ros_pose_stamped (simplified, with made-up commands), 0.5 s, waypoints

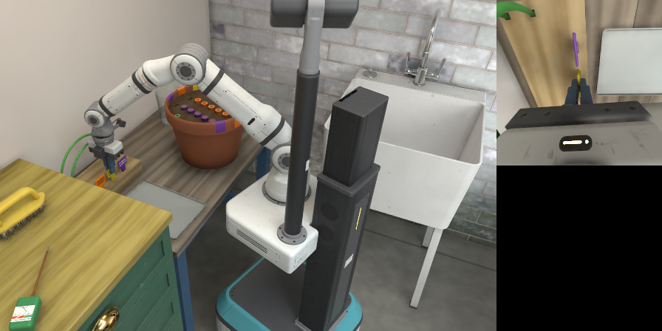R 579 338 103, 0 0 -100, -95 -30 0, 4. Base. Camera -576 920 1046, 52 -60 -61, -75 -67 1
pose: {position: {x: 0.5785, y: 0.3379, z: 0.1033}, orientation: {x: -0.807, y: 0.591, z: 0.000, w: 0.003}}
gripper: {position: 0.0044}
base: {forward: 0.0000, left: 0.0000, turn_left: 0.000}

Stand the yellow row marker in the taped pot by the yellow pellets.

pose: {position: {x: 0.5779, y: 0.3374, z: 0.1169}, orientation: {x: -0.807, y: 0.591, z: 0.000, w: 0.003}}
gripper: {position: 0.0002}
